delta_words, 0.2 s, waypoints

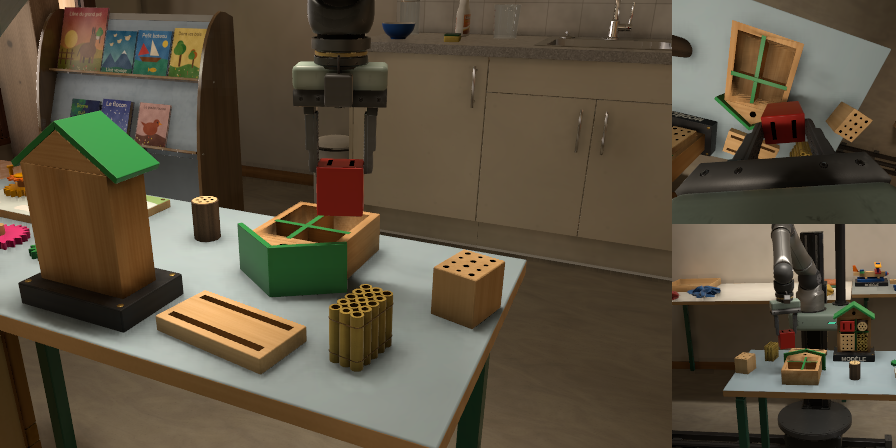R 6 207 761, 0 100 0, 100 0 -9, 57. Camera 376, 0 36 93, 100 0 0

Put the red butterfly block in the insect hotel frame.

R left 21 down 7 away 20 cw 16 close 10
